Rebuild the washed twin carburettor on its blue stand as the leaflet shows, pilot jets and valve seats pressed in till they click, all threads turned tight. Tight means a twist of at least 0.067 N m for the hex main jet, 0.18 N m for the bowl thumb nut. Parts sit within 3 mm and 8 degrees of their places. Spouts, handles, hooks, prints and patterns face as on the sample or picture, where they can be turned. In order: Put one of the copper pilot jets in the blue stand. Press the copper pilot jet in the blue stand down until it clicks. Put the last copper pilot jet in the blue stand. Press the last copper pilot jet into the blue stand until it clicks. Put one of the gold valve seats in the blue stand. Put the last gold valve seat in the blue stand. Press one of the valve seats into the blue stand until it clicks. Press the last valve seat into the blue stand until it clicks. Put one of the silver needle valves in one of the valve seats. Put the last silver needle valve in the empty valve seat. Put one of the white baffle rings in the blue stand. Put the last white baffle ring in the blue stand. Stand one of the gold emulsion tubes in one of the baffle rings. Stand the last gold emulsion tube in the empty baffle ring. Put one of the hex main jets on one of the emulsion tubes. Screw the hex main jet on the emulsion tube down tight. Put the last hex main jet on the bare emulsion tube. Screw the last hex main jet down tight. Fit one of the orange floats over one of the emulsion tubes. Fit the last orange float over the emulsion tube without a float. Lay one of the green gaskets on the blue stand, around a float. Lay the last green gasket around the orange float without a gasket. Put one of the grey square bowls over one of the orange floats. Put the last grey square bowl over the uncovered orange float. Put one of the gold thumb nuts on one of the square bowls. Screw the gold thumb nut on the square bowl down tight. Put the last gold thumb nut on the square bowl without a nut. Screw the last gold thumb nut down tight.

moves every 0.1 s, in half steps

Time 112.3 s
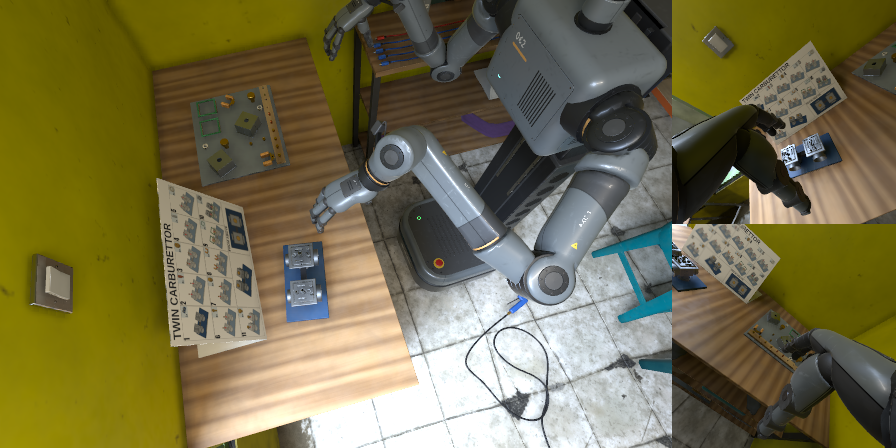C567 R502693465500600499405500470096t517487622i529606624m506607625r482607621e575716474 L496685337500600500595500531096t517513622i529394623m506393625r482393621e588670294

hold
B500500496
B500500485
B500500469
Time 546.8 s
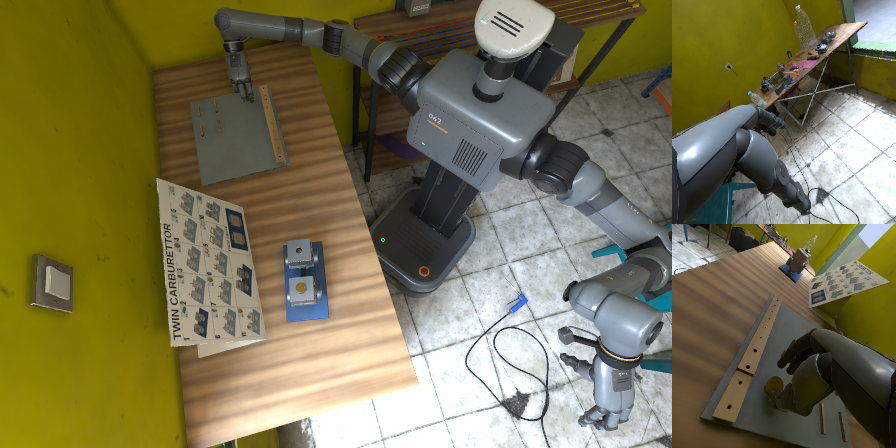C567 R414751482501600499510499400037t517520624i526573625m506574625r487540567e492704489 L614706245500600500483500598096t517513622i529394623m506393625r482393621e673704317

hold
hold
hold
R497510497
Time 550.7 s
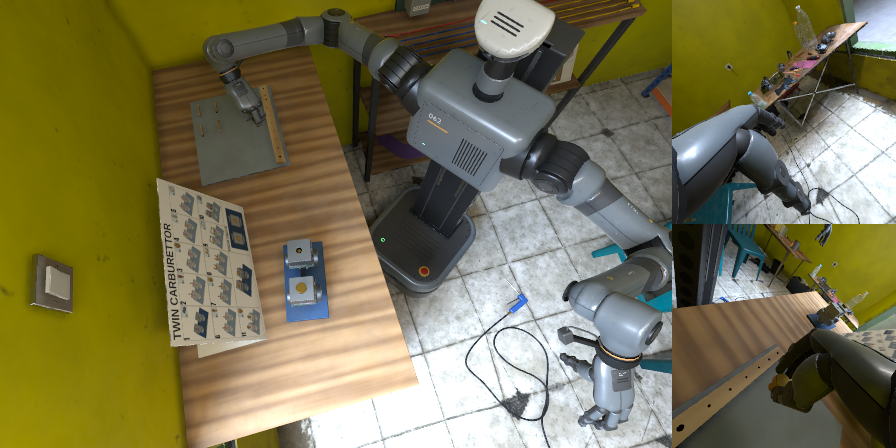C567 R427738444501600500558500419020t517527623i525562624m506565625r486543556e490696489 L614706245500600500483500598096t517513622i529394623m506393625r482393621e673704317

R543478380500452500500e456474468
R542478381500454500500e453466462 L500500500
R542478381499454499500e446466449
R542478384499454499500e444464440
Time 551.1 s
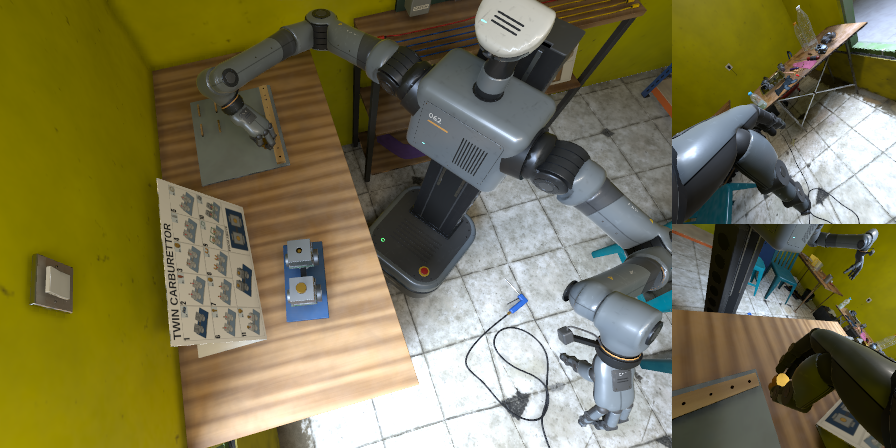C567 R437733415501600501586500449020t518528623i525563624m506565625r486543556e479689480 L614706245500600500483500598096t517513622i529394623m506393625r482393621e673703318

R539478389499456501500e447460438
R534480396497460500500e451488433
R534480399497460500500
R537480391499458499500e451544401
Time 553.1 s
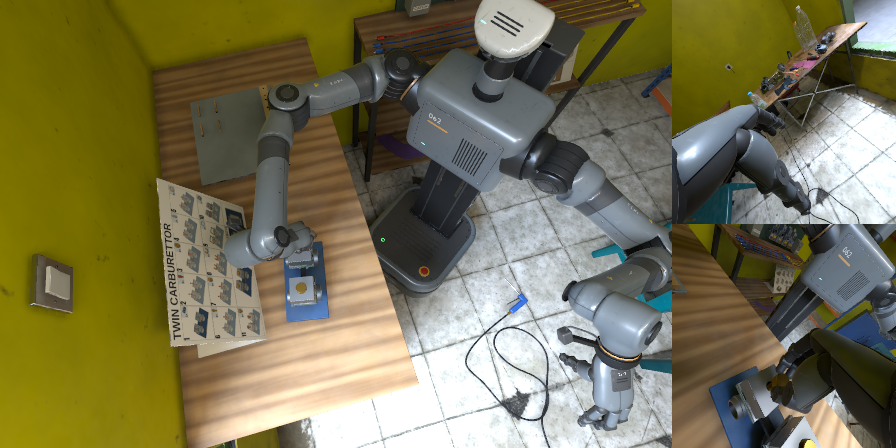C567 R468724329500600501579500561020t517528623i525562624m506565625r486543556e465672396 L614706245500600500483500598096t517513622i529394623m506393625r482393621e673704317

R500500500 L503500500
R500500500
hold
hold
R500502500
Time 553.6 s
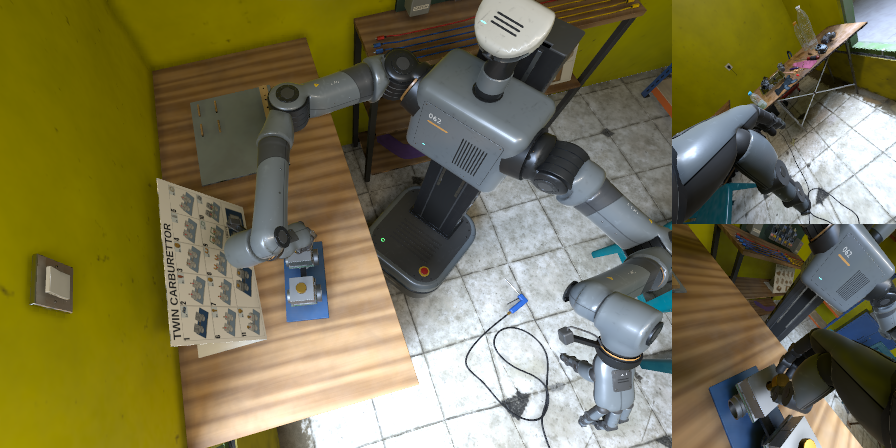C567 R468724328500600501579500561020t517528623i525562624m506565625r486543556e465672396 L614706245499600500483500598096t517513622i529394623m506393625r482393621e673704318

R500506503
R500508503t499510498i500497500m500493497
R499508501
R500500500
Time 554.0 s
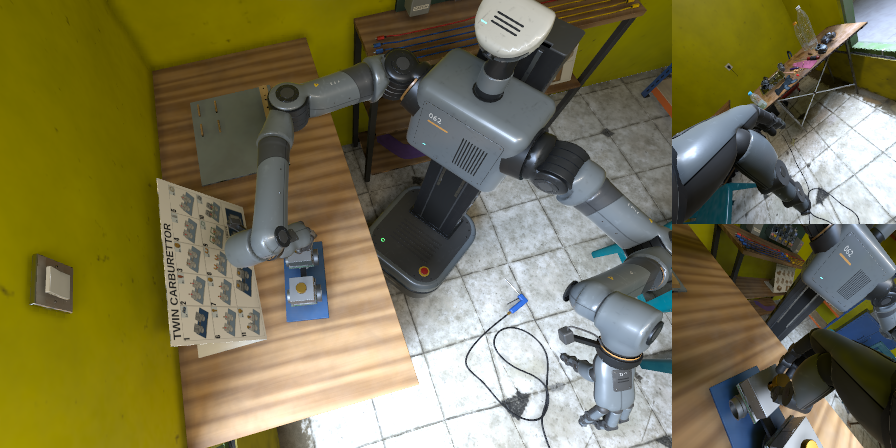C567 R467725329500600500579500561020t517527623i525562625m506565624r486543556e464672397 L614706245499600500483500598096t517513622i529394623m506393625r482393621e673704318

hold
hold
R500500500
hold
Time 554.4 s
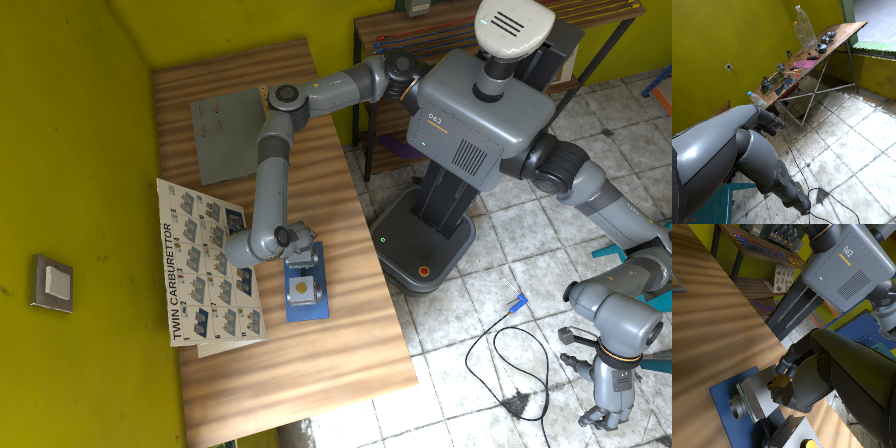C567 R468725329500600501579500561020t516527623i525562625m506565624r486543556e464672397 L614706245499600500483500598096t517513622i529394623m506393625r482393621e673704318

hold
R500496500
R500494500e501488499
R500494500
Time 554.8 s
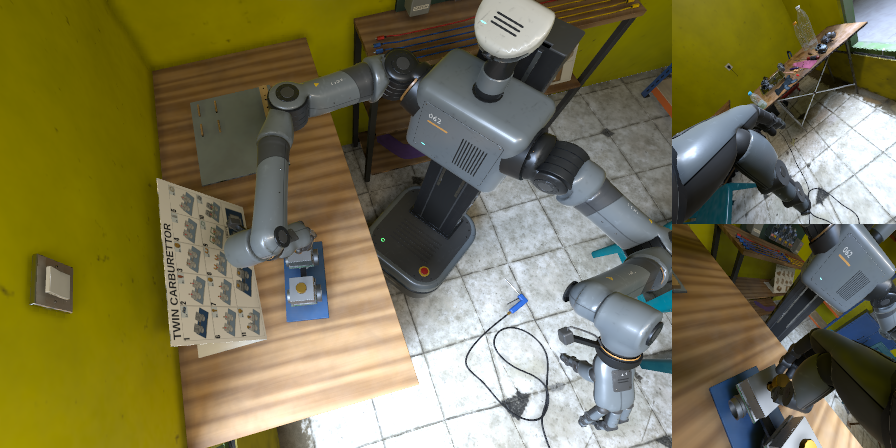C567 R467724329500600501579500561020t516527623i525562625m506565624r486543556e464671397 L614706245500600500483500598096t517513622i529394623m506393625r482393621e673704318

hold
Rt502511498
hold
hold
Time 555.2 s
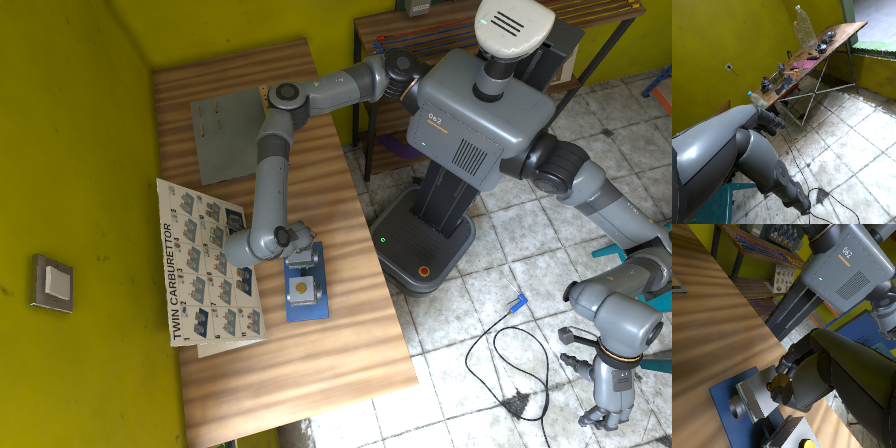C567 R467724329500600501579500561020t517527624i525562625m506565624r486543556e465671396 L614706245500600500483500598096t517513622i529394623m506393625r482393621e673704318

R499502501
R500504503501500499500
R500506503500500497500
R499508501
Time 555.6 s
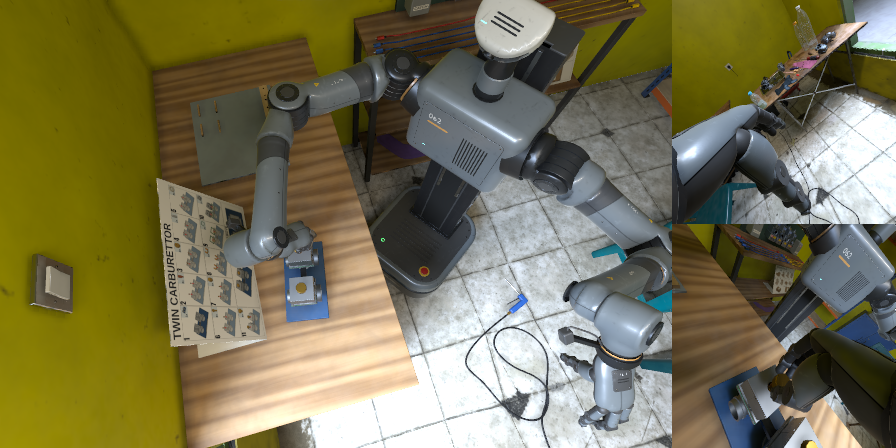C567 R467725329501600501579499561020t517527624i525562625m506565624r486543556e464671397 L614706245500600500483500598096t517513622i529394623m506393625r482393621e673704318

R499508501
R500500500
hold
hold
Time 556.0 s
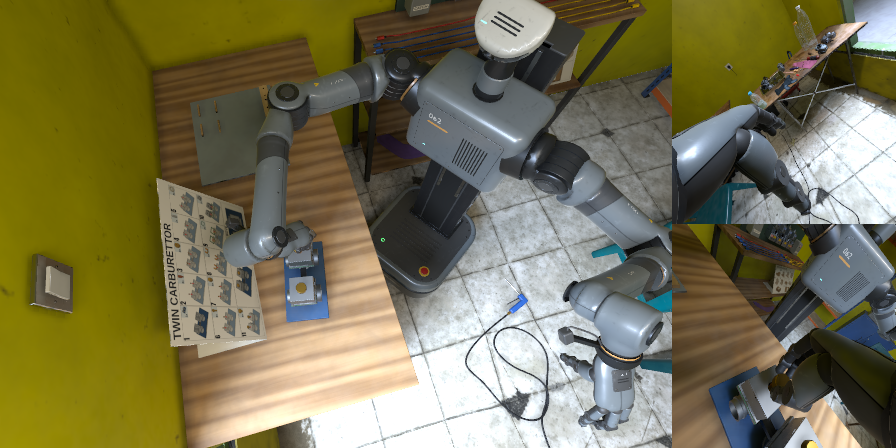C567 R467725329501600501579499561020t517527624i525562625m506565624r486543556e464672397 L614706245500600500483500598096t517513622i529394623m506393625r482393621e673704318

hold
hold
hold
R500496500
R500494500
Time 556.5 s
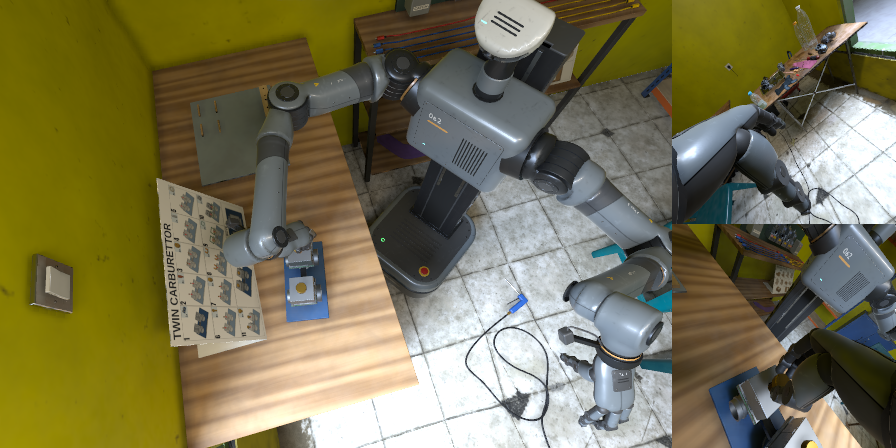C567 R467725329501600501579499561020t517527624i525562625m506565624r486543556e464671397 L614706245500600500483500598096t517513622i529394623m506393625r482393621e673704318

R500494500
hold
hold
Rt500511497i500497499
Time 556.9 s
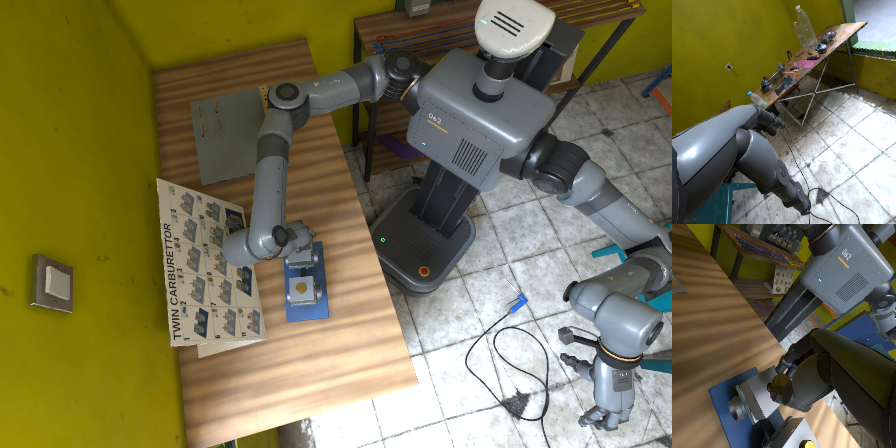C567 R467724329501600501579499561020t517527624i525562625m506565624r486543556e464671397 L614706245500600500483500598096t517513622i529394623m506393625r482393621e673704318

hold
hold
R501502501
R500506503
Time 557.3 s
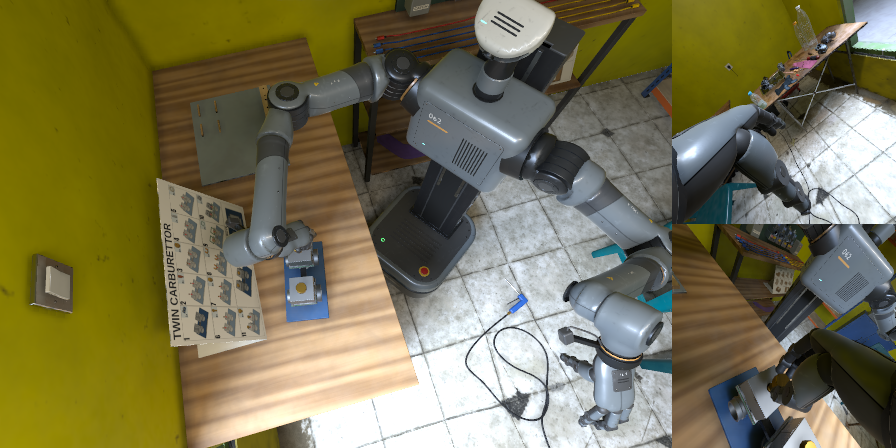C567 R467724329501600501579499561020t517527624i525562625m506565624r486543556e464671397 L614706245500600500483500598096t517513622i529394623m506393625r482393621e673704318

R500508503499498501500
R501506501
R501506501
R501506501
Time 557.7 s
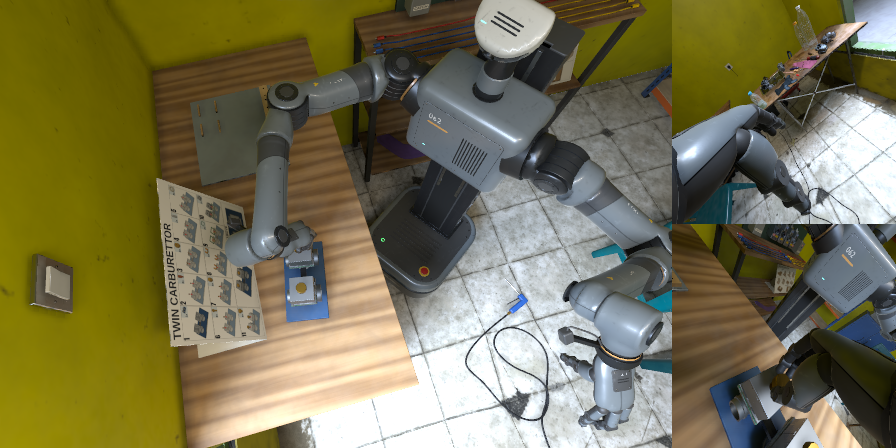C567 R467726330500600500579500562020t517527624i525562625m506565624r486543556e464672397 L614706245500600500483500598096t517513622i529394623m506393625r482393621e673704318

R500508500
R500510500
R500510500
R500510500
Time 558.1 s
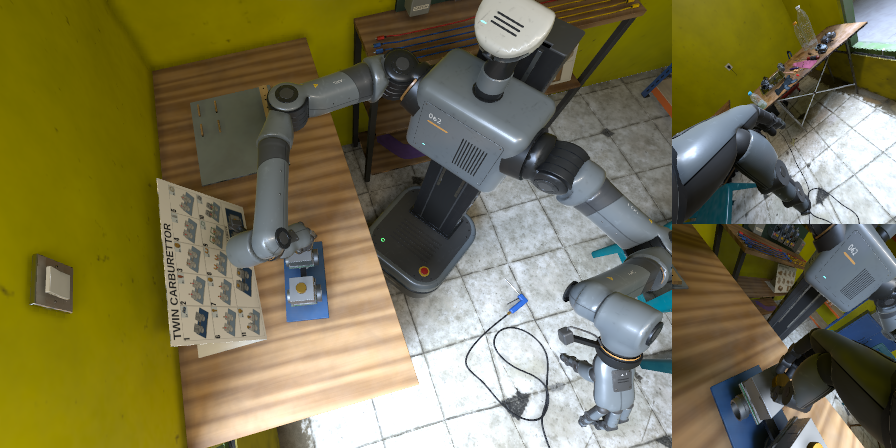C567 R467728329500600500579500562020t517527624i525562625m506565624r486543556e464673397 L614706245500600500483500598096t517513622i529394623m506393625r482393621e673704318

R500510500
R501510501
R501508501t500511497i500495498m500494498
R500498500
R500498500
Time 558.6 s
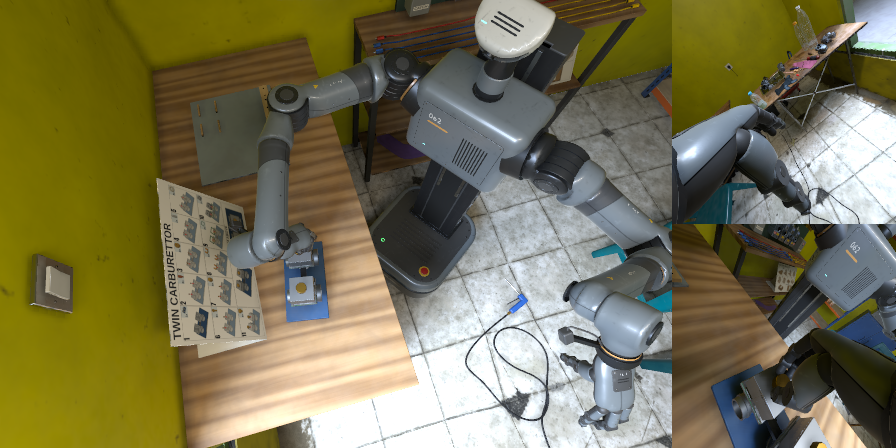C567 R467729329500600500579500562020t517527623i525561624m506565624r486543556e464674397 L614706245499600500483500598096t517513622i529394623m506393625r482393621e673704318

hold
hold
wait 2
R501500501500536500500
R504500502501576501500
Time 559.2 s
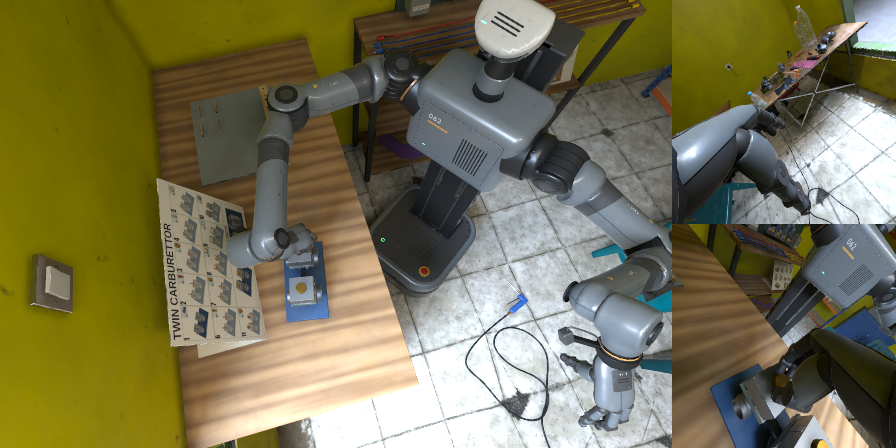C567 R467729329500600500585500553020t516527623i525561624m506565624r486543556e463674399 L614707245499600500483500598096t517513622i529394623m506393625r482393621e673704318

R504500502500596500500e475490570
R503500500499604499500
R503500500499608499500e483478599
R501500499499612499500
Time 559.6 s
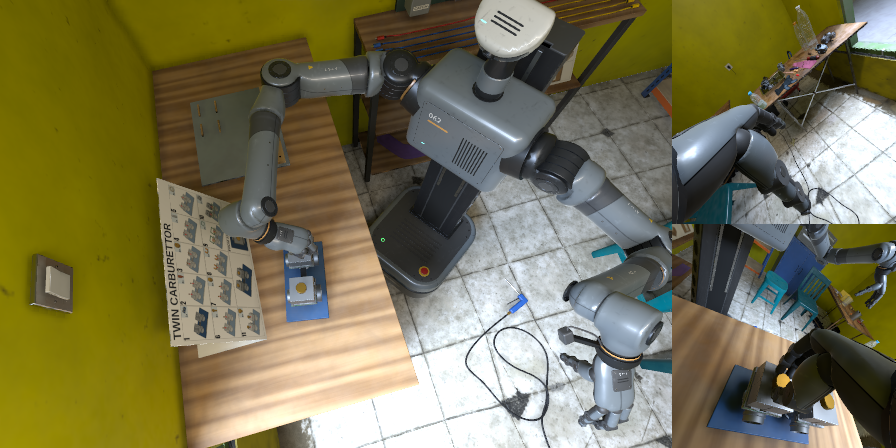C567 R469730330500600501598500479020t516527623i525561624m506565624r486543556e459671417 L614706245499600500483500598096t517513622i529394623m506393625r482393621e673704318

R499498499499612499500
R496496498497610500500e507464589
R494496497497598500500e514454567
R494496497497584500500
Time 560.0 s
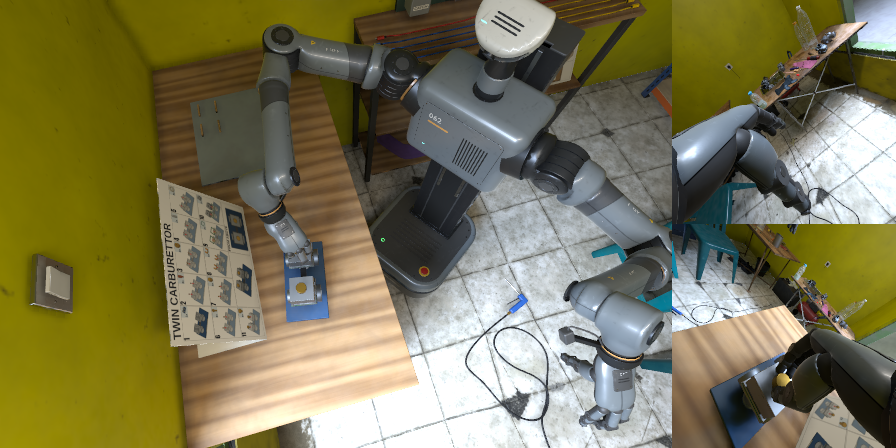C567 R469730329500600501560501420020t516528623i525562624m506566625r486543556e460663435 L615706245499600500483500598096t517513622i529394623m506393625r482393621e673704318

R494496497497576500500
R494496497497574500500
R494496497500574500500e505490514
R494496497500574500500t502510498
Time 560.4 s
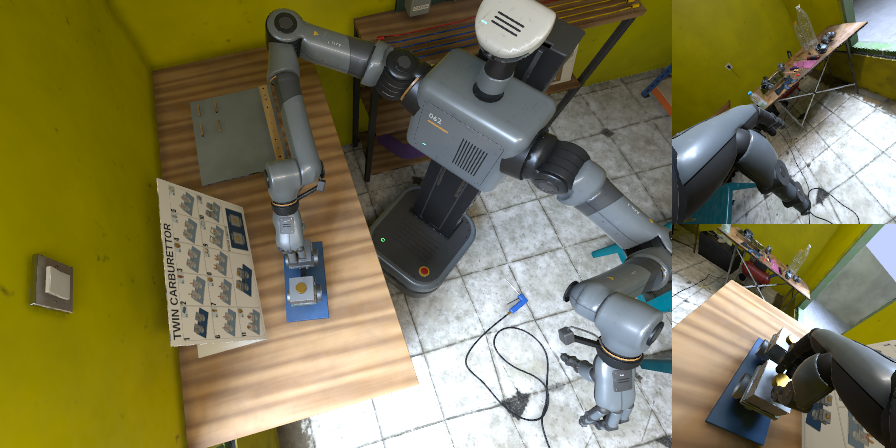C567 R469729328501600500499500400020t516528623i525562624m506566625r486543556e462660441 L615706245500600500483500598096t517513622i529394623m506393625r482393621e673704318

R494496497500582500500
R494498497500590500500e494502470
R496498498500598500500
R496500498500606500500
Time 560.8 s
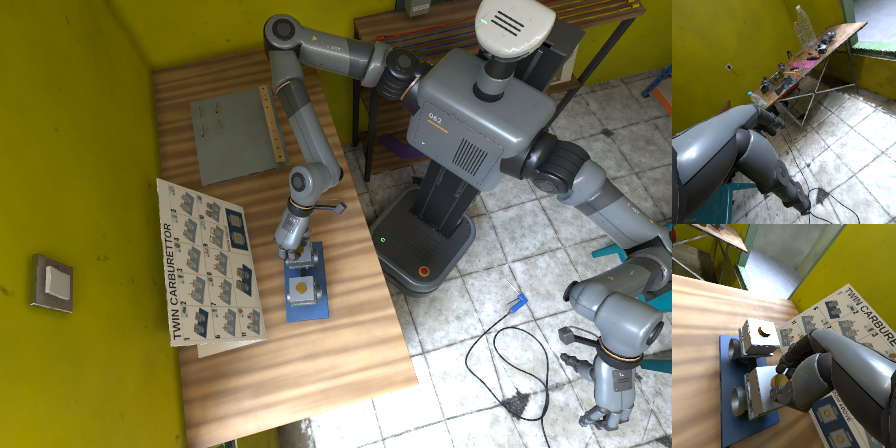C567 R469729328501600500437500422018t518528623i525562624m506564624r486543556e460660435 L615706245499600500483500598096t517513622i529394623m506393625r482393621e673704318

R496502498500610500500t500507499i500497500m500497499e499500405
R496504498501610499500t500505499i500499501r500500502
R496506498503610500500r500499503
R497508500503610500500e517508399
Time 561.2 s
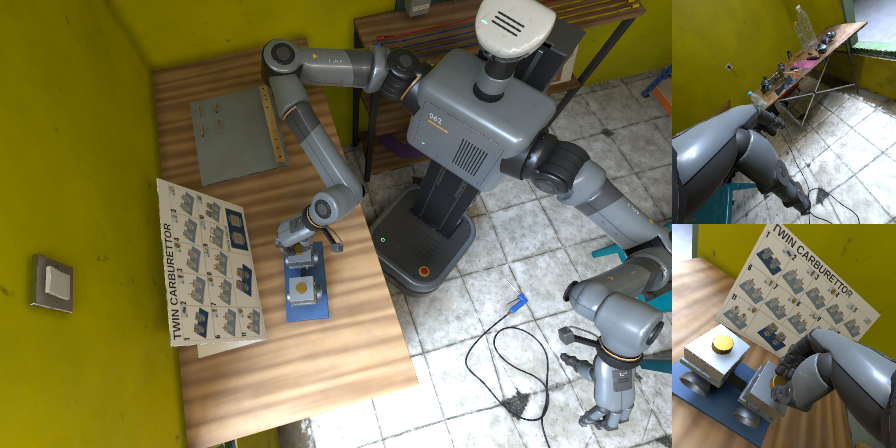C567 R468728328500600499400500494016t517528624i525560624m506562624r487542558e461661415 L615706245499600500483500598096t517513622i529394623m506393625r482393621e673704318

R499508501503598500500i500500499e521504414
R499508501503584497500r500500501e526484431
R499508501503556497500e524476453
R500506500501524499500e513484479
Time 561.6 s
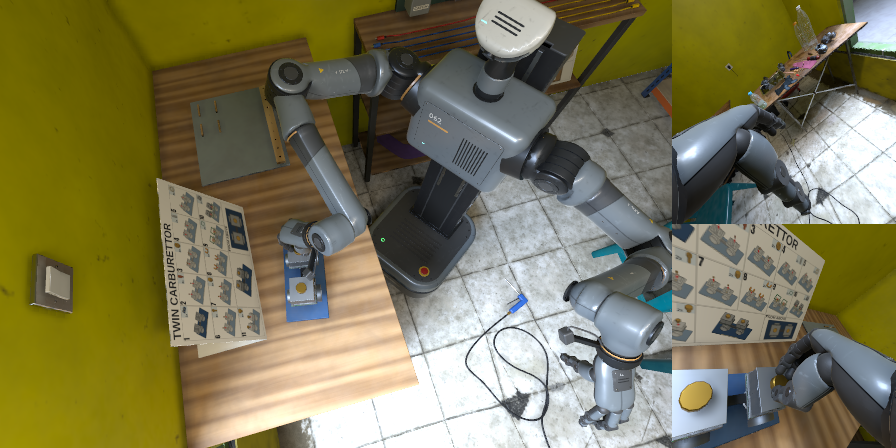C567 R467728328499600500415499552016t516529623i525560624m506563624r487542560e466658400 L615706245499600500483500598096t517513622i529394623m506393625r482393621e673704318

hold
hold
hold
hold
R503510503t501504499m500498500
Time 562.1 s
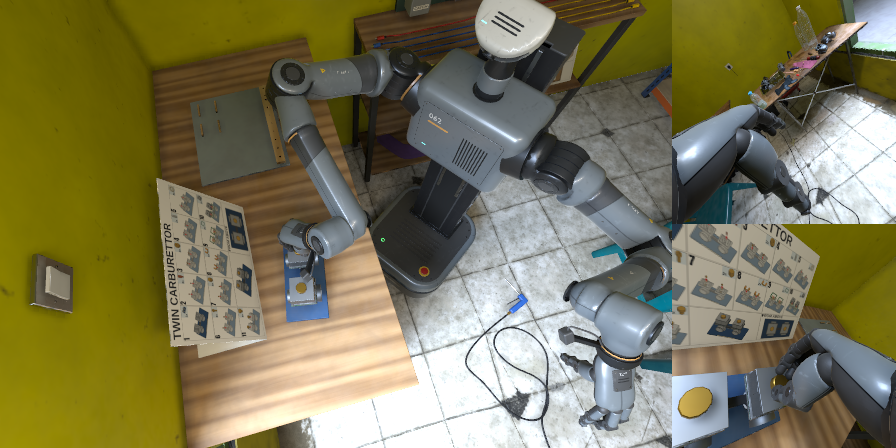C567 R467728328499600500416499554016t516529623i525560624m506563624r487542560e466658399 L615706245499600500483500598096t517513622i529394623m506393625r482393621e673704318

Rt500501500m500499500e503492497
R503510503503496497500t500499500i500501500m500501500
R503510503503488497500t500498500i500502500m500502500e504486502
R503510503500460497500t500498500i500503500m500503500e496484525
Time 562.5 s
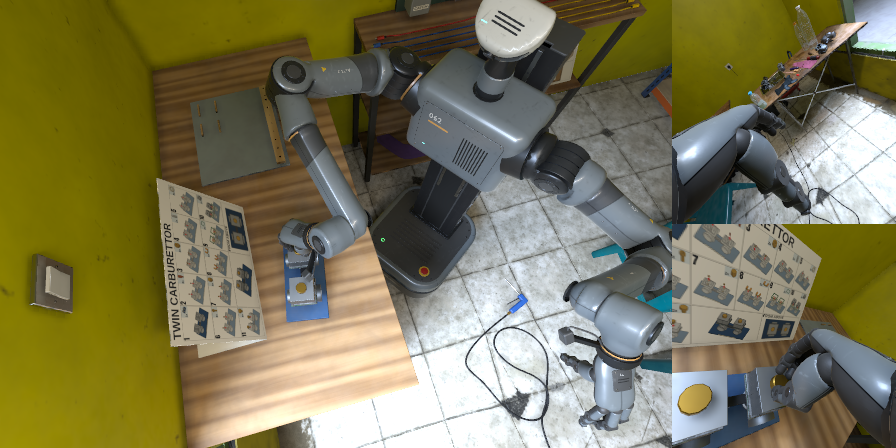C567 R467729328498600501414498551018t517528623i525561624m506564624r487542560e467655399 L615707245499600500483500598096t517513622i529394623m506393625r482393621e673704318

R503508503500428497500t499497500i500503500m500503500e486488552
R503506503501404499500t499497500i500503500m500503500e475502576
R503504503501394499500i500502500
R503504503501390499500m500501500
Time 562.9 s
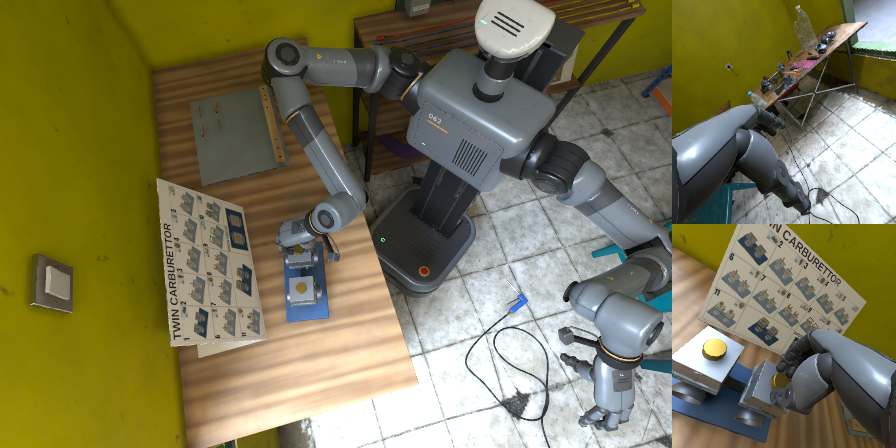C567 R468729328499600501401499489026t516524623i525565624m506568624r487542560e463655414 L614706245499600500483500598096t517513622i529394623m506393625r482393621e673704317

R504502502500388497500
R503500503499388499500i500499500e497504605
R500496503497390497500t500501500i500499500
R500496503497400497500
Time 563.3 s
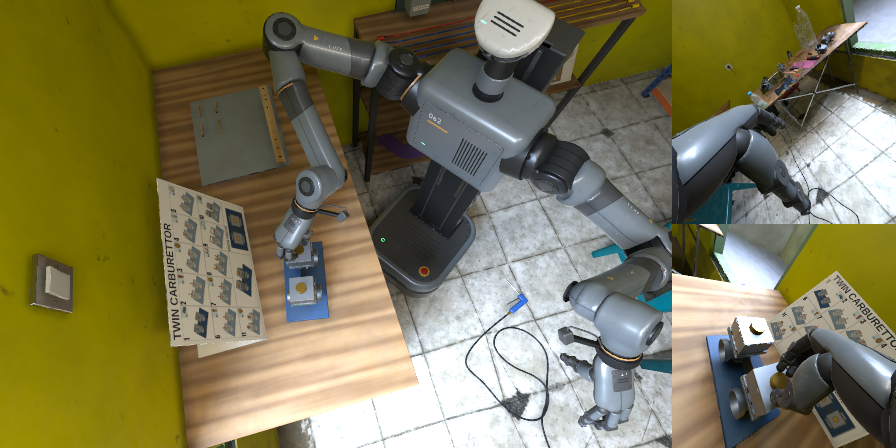C567 R468729328500600501440501420026t516524623i525566624m506568624r487542560e462656435 L614706245499600500483500598096t517513622i529394623m506393625r482393621e673704317

R500500503497410500500
R499500501497416500500
R499500501499424499500e506484503
R499498501499432501500i500497500
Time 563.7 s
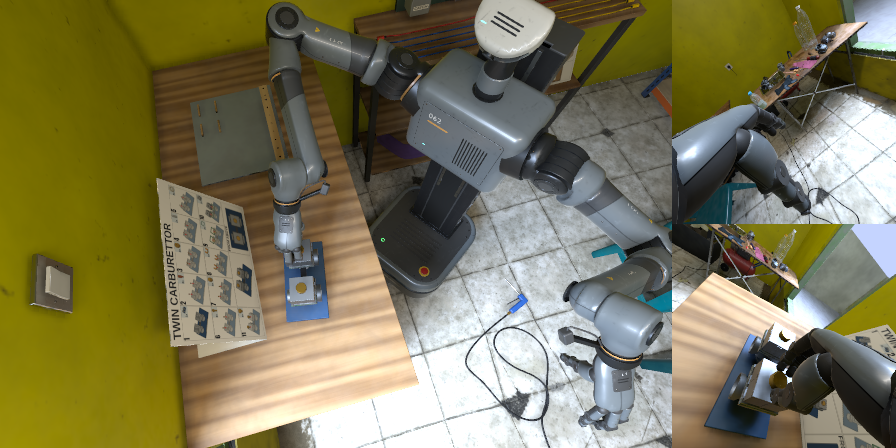C567 R468730329500600501499501400026t516525623i525567624m506568624r487542560e463655440 L614706245500600500483500598096t517513622i529394623m506393625r482393621e673704318

R500498500499434501500i500497499e495508486
R499500501500428500500i500496499
R499502501501424501500
R501502501501416501500i500496499
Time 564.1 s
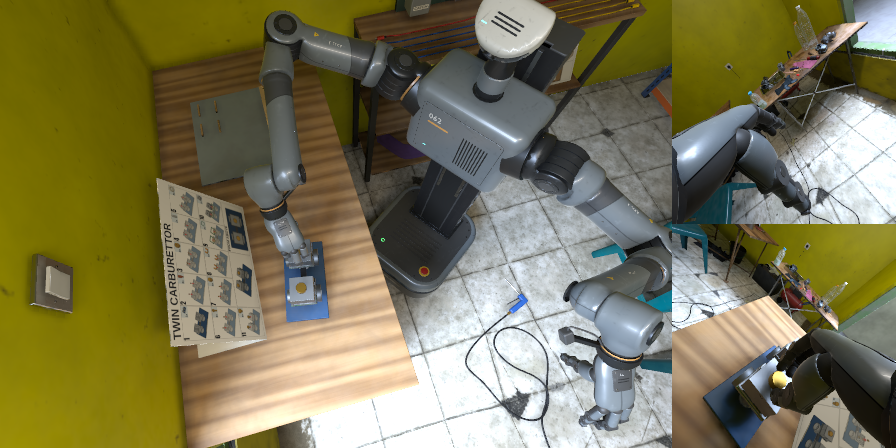C567 R468729329500600500550500413026t516525623i525567624m506568624r487542560e461658435 L615706245499600500483500598096t517513622i529394623m506393625r482393621e673704318

R503504503503402500500
R503506503503392500500i500495499
R499504501503388500500e502532400
R497502500501390501500
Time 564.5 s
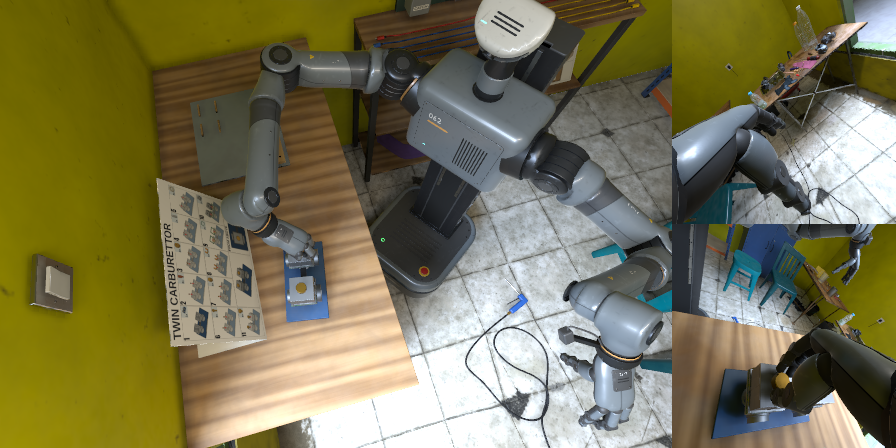C567 R468730329500600500596500474025t516525623i525564624m506568624r487542560e459666418 L614706245500600500483500598096t517513622i529394623m506393625r482393621e673704318

R497500500501392501500
R496504501501396501500e524516409
R497504500501410501500
R497502500503430503500i500499500
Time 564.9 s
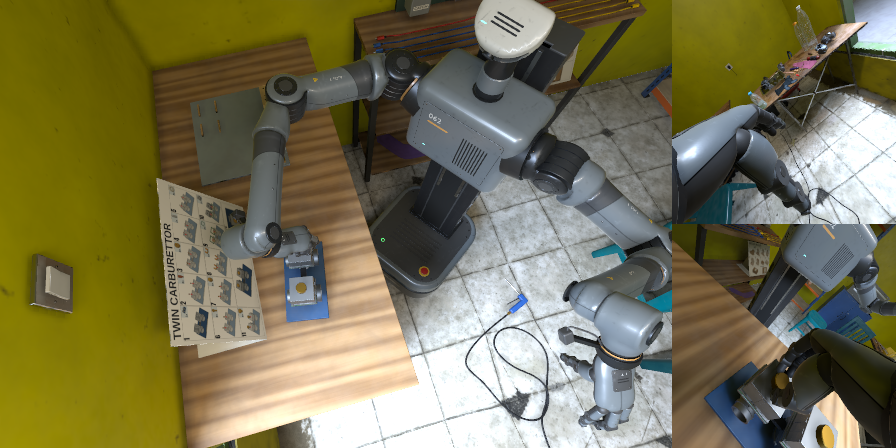C567 R468730329502600500588499547025t516524623i525563624m506568624r487542560e463670399 L614706245500600500483500598096t517513622i529394623m506393625r482393621e673704317

R497500500503464503500
Rt500501500
R497500500500498503500
Ri500499499
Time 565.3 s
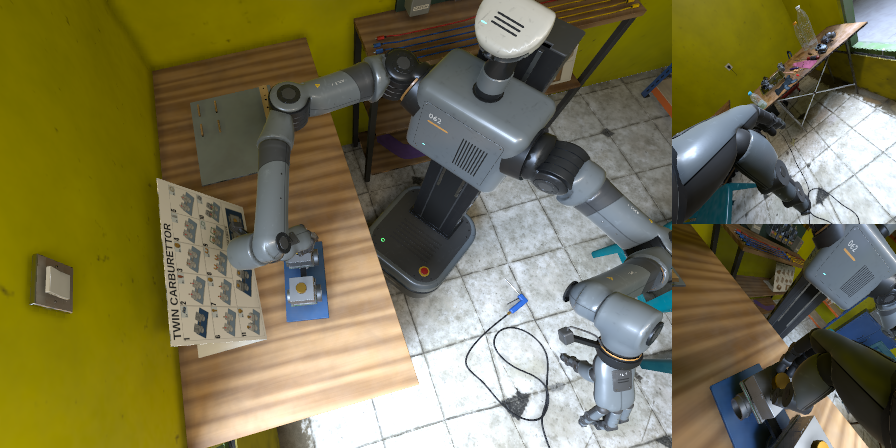C567 R468730329501600501579499561025t516524623i525564624m506568624r487542560e465671396 L614706245500600500483500598096t517513622i529394623m506393625r482393621e673704318

hold
Ri500499499
hold
Ri500499500
R500498500500502500500t501505500i500504501m500497501r500498507
R500498500500506500500m500496501
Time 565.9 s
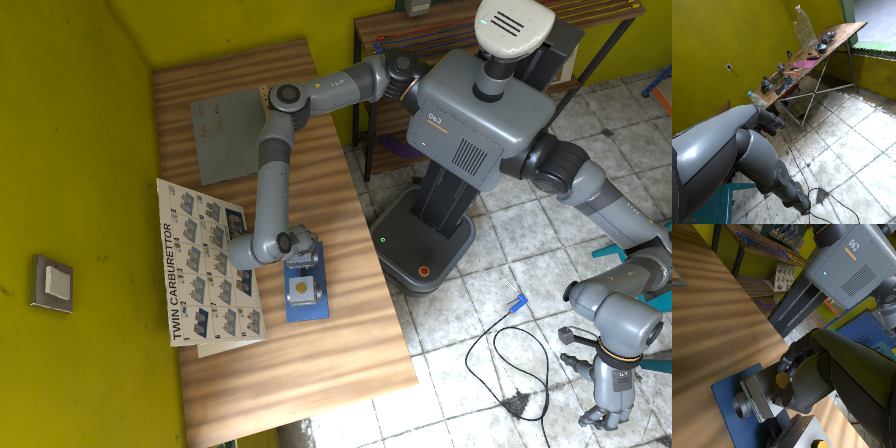C567 R467730329500600501579500561024t516526624i525566624m506567624r487541562e465671396 L614706245500600500483500598096t517513622i529394623m506393625r482393621e673704318

R501500501500520500500t501500500m500496500
R503500503500552500500t500502499m500499499e486490535
R501500501499580499500t501507499i500498500m500498499r500501499
R500500503499598499500t501512498i500496500m500497499r500500497
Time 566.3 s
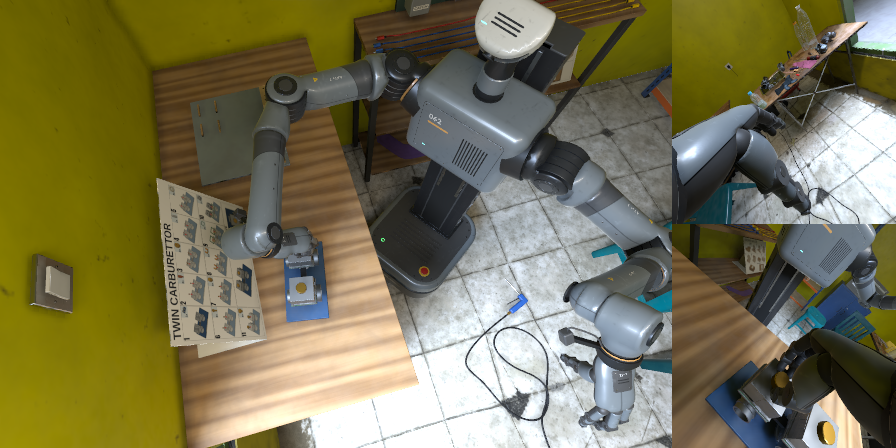C567 R468730329500600501596500529024t516527623i525568624m506565624r487540566e462670403 L615707245499600500483500598096t517513622i529394623m506393625r482393621e673704318

R500500503499606499500t501512497i500495499m500496498e479480594
R503500503499608499500t502511497m500494498r500500497
R504498502499610499500i500496499r500500497e496464600
R500496500499612499500r500500497
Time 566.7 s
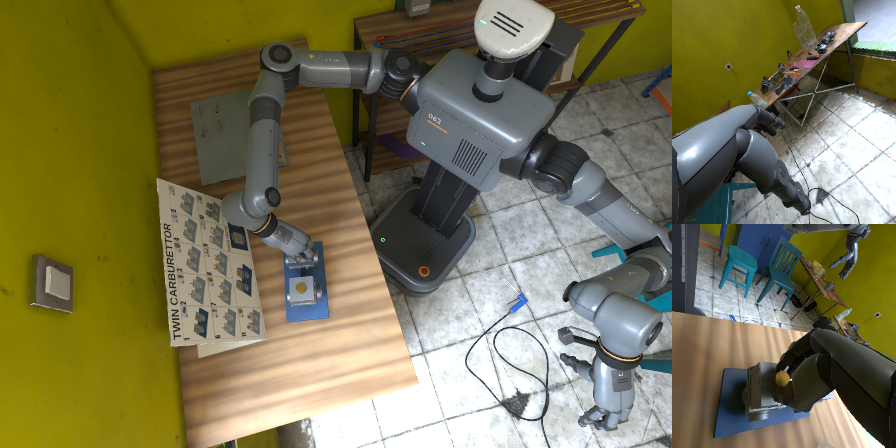C567 R468730329499600501592501460021t516529623i525566624m506566624r487540563e459664423 L614706245500600500483500598096t517513622i529394623m506393625r482393621e673704318

R499494499497606497500r500500497
R499494499496588498500e515458557
R500494497496572498500r500501497e522442532
R500494497497566500500e522444518
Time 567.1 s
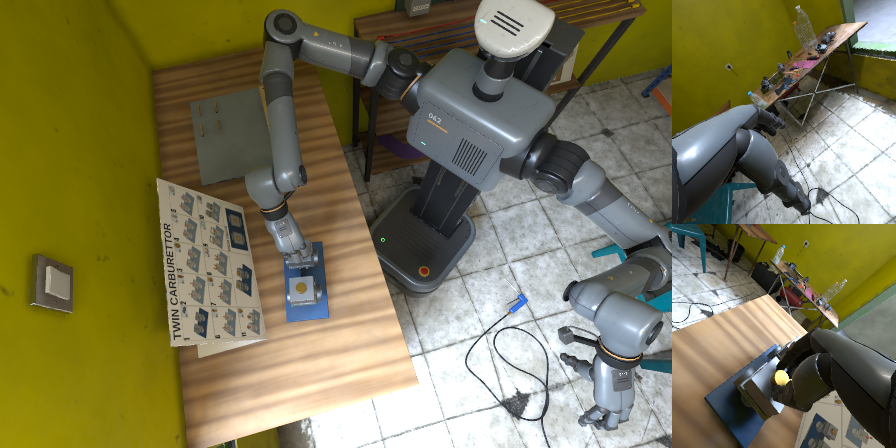C567 R468730329500600501542501409020t517529623i525567624m506565624r487540560e462654436 L614706245500600500483500598096t517513622i529394623m506393625r482393621e673704318

R500494497499564499500
R501494499500562497500i500495499m500496499r500501499
R503494497499560499500
R503496497500566500500
